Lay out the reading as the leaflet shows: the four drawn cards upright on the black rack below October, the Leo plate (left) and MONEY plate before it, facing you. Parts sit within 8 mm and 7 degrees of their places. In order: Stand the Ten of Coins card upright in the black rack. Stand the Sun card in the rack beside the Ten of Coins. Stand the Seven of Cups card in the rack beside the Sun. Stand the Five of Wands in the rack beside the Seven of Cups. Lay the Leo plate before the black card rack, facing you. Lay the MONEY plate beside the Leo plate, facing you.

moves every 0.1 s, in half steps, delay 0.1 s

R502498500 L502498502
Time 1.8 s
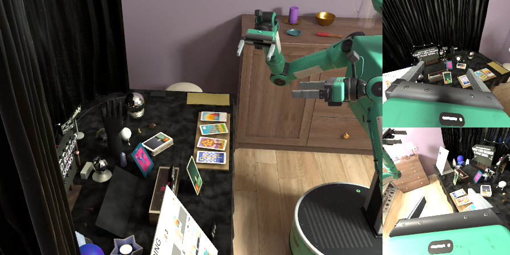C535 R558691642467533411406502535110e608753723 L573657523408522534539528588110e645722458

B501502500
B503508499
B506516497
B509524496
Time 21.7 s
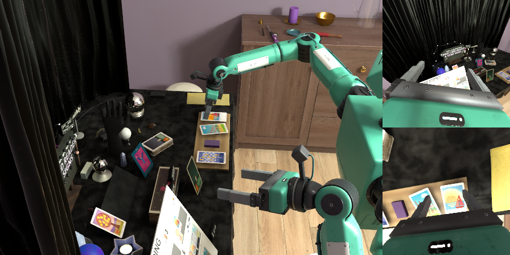C535 R517761650482598501509501600081e618688659 L520657426414522545550528582110e583722352

hold
hold
hold
hold
hold
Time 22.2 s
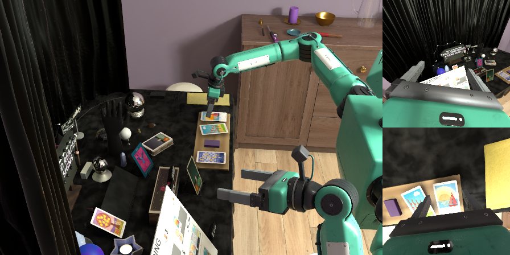C535 R518761653483599501509501600081e618688659 L520657426414522545550528582110e583722352

R500498496
hold
hold
hold
R504514500
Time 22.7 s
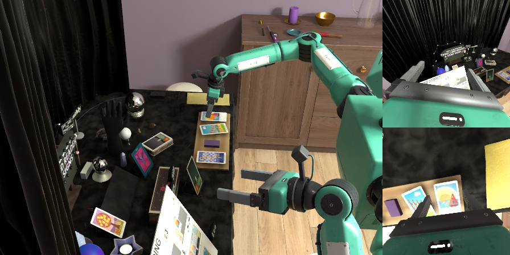C535 R518761652483599501509501600081e618688659 L520657426414522545550528582110e583722352

R506530499502500499500
R504538500
R502532499
R503518501
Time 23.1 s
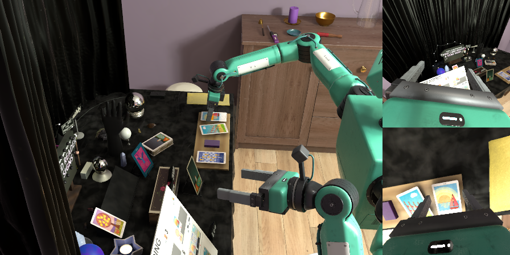C535 R519768652484599502509500600081e617689659 L520657426414522545550528582110e583722352

hold
hold
R502498499500500500482
hold
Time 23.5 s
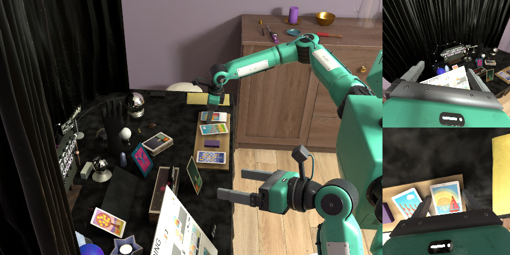C535 R519770652484599502509500600081e617689659 L520657426414522545550528582110e583722352

hold
hold
R502496499500500500497
hold
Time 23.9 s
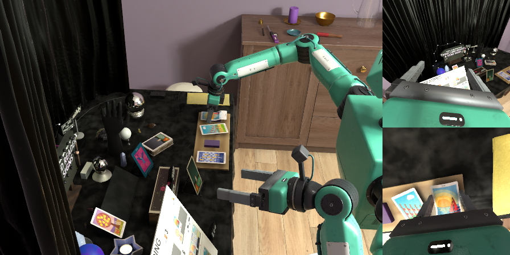C535 R519770652484599502509500600061e616689659 L520657426414522545550528582110e583722352

R502494499
R502484499
R502470499
R502464499
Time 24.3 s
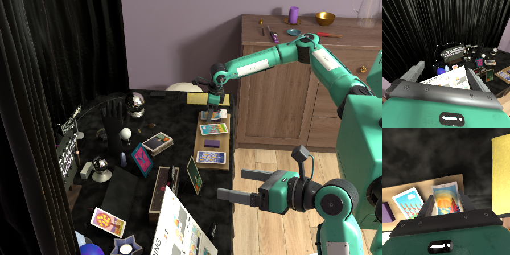C535 R519768652484599502509500600061e617689659 L520657426414522545550528582110e583722352

R504466498
R502478499
hold
hold
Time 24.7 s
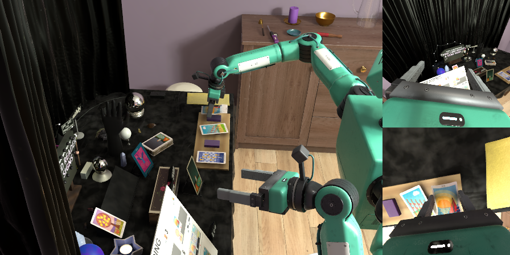C535 R519762652484599502509500600061e618688659 L520657426414522545550528582110e583722352

hold
R489488479499500503500
R474480457501500506500
R460474435502500508500e462482489
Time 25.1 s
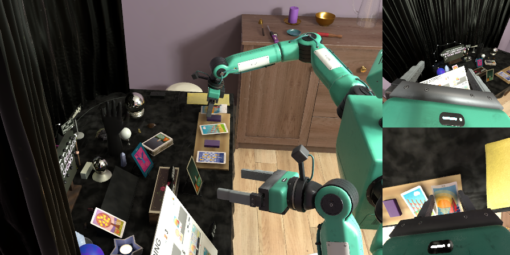C535 R517761649482598501509500600061e616688659 L520657426414522545550528582110e583722352

R450472420500500509500e450478484
R443470412501500511500e440474478
R442472411501500511500
R441470409501500511500
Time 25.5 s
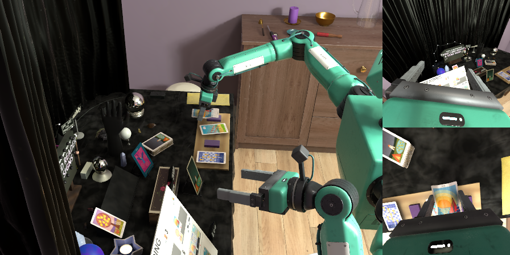C535 R505755633476597503509499600061e604683654 L520657426414522545550528582110e583722352

R443470408500500512500
R441470409500500512500
R442472411500498513500e433478461
R441474409500498513500e433476457
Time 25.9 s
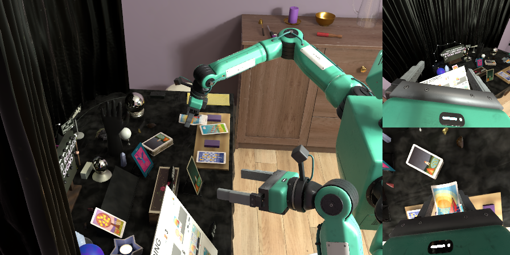C535 R491749613468595503509500600061e591678647 L520657426414522545550528582110e583722352

R441476409500500513500e433480452
R441478409501500515500e434486450
R441478409501500515500e435490447
R440478410501500515500e437488443
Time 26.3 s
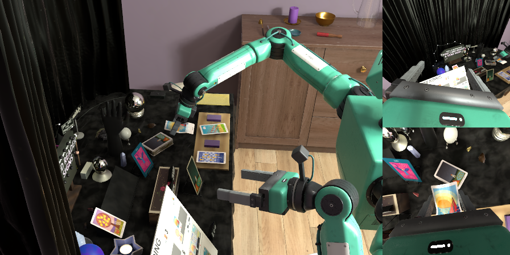C535 R478745593458591504509499600061e577674637 L519657425414522545550528582110e583722352

R440480410501500515500e436490437
R440482407501500518500e440494435
R440486407502500520500e443498433
R441490409502500520500e443502429
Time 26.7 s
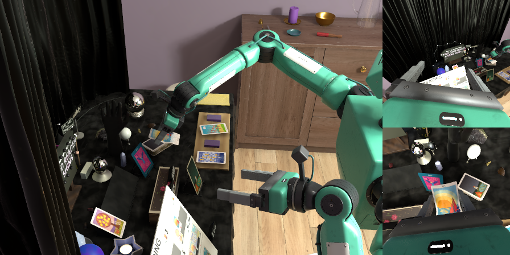C535 R464741574448585505509499600061e564673623 L520657425414522545550528582110e583722352

R441492409502500520500e445504425
R442496406502500520500e448510421
R444500405502498520500e448518417
R447506406501498522500e452522417
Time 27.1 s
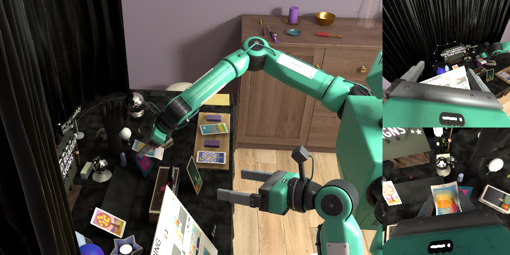C535 R450740553437577506509499600061e552674606 L520657425414522545550528582110e583722352

R449508407502500524500e457522412
R451514406502500524500
R451518406501500522500
R455524409501500522500
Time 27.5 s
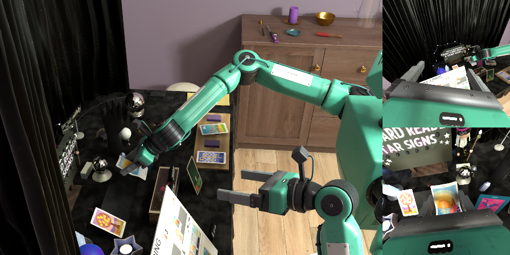C535 R439743532425566507509499600061e543680587 L520657425414522545550528582110e583722352

R459524413501500522500
R469520430502500520500e483542418
R478514451501500515500e492532439
R489504476e497516465
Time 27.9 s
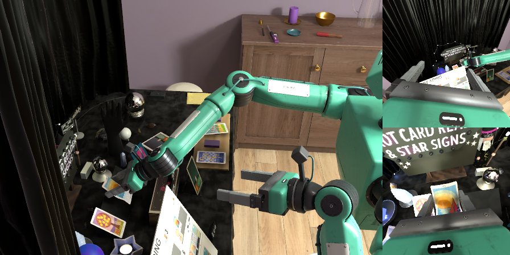C535 R430748515417555508509499600061e540688571 L519657425414522545550528582110e583722352

hold
hold
hold
hold
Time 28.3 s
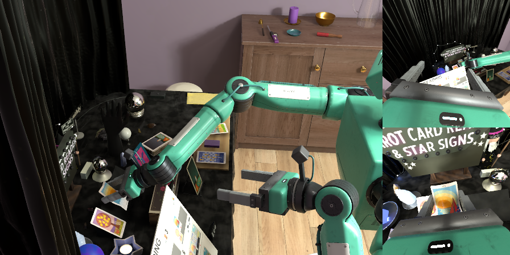C535 R429749513415553508509499600061e539689569 L520657425414522545550528582110e583722352

hold
R502500504
R503500505
hold
hold
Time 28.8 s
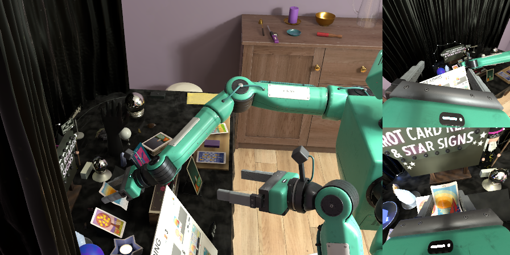C535 R429749513415553508509499600061e539689570 L520657425414522545550528582110e583722352

hold
R502514504
R500530504
R499532503
R499526503
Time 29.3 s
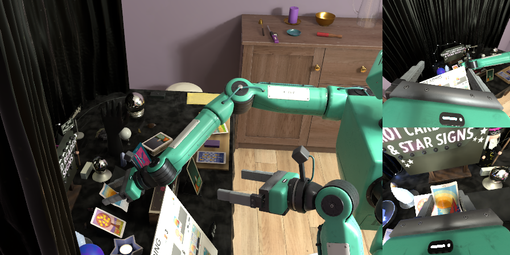C535 R429753514416553508509499600061e539692569 L520657425414522545550528582110e583722352

R501522502
R503518501501500502514
R503510501
hold
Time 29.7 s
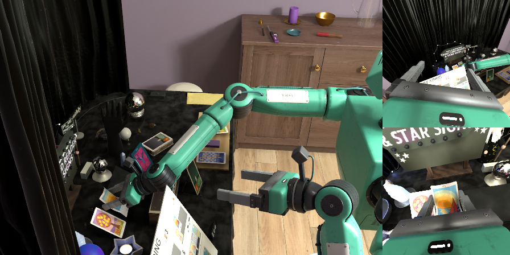C535 R429758514415552508509498600074e539695568 L520657425414522545550528582110e583722352

hold
R504498503
hold
hold
hold
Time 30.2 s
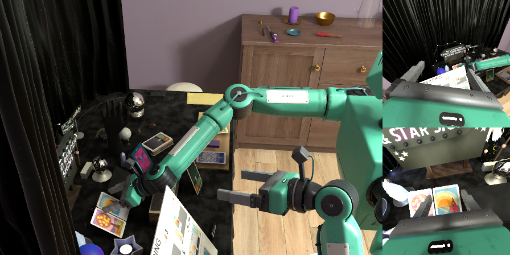C535 R429758514415552508509498600075e539695568 L520657425414522545550528582110e583722352

R506474506
R512450514498500496500
R528440539497500490500e506450549
R546444564499500485500e515438574
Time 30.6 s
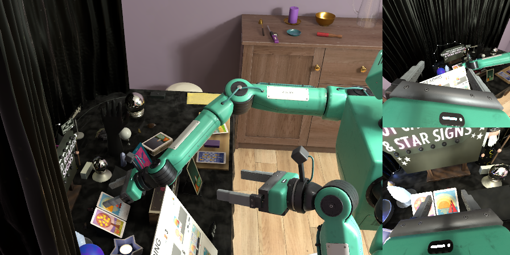C535 R431751517417555508509499600075e540688575 L519657425414522546550528582110e583722352

R558458582498500480500e521446589
R564476588497500479503e528458594
R566490592498500476500e534466591
R567498593498500476500e536474587
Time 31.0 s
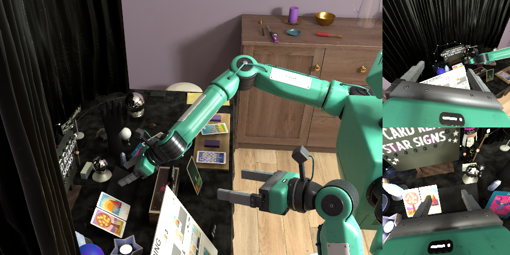C535 R444744535426567507509499600078e546678595 L520657425414522546550528582110e583722352

R568502595498500476500
R570508594497500474500
R570510592497500474500
R574512590497502474503e548490572
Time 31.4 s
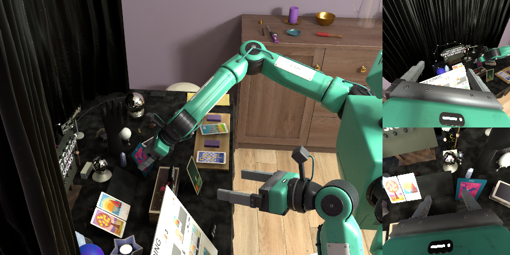C535 R459746555439579505508500600078e556674614 L520657425414522546550528582110e583722352

R579514587497502474500
R584516579497500474500
R591524571498500471500
R596526564497500470500
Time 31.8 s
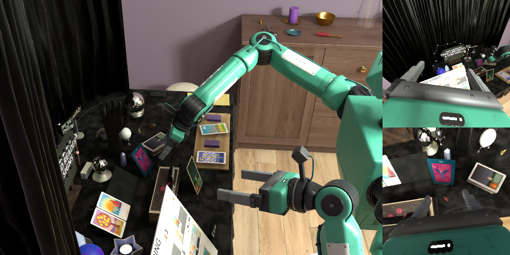C535 R477749571455589504509500600081e568674629 L520657425414522546550528582110e583722352

R602530554497500470500e546506548
R606532545498500471500e546504543
R609534532498500471500e540508535
R605536522498500471500
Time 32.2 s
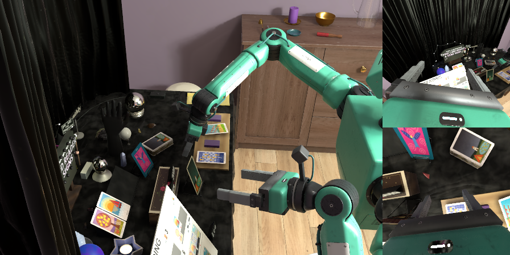C535 R499756580474597502509501600081e579675639 L520657425414522546550528582110e583722352

R587530514498500476500
R565522510499500482500
R535512506
R513504502
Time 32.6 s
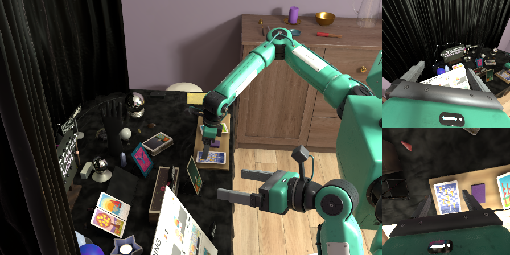C535 R513761582486599501509501600081e584677643 L520657425414522545550528582110e583722352

hold
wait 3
R502500499
hold
R502498499
